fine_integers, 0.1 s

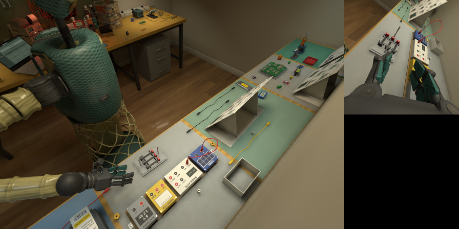R 595 -175 121, 24 79 -57, 95 -6 31, 56. Base. Camera 1012 -269 893, -49 48 -73, 73 68 -3
59481,-17525,12074,-16673,-18277,-11702,5575,0,0,0

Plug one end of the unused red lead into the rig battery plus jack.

56496,-21865,11304,-17426,-16511,-11792,5576,1,0,1
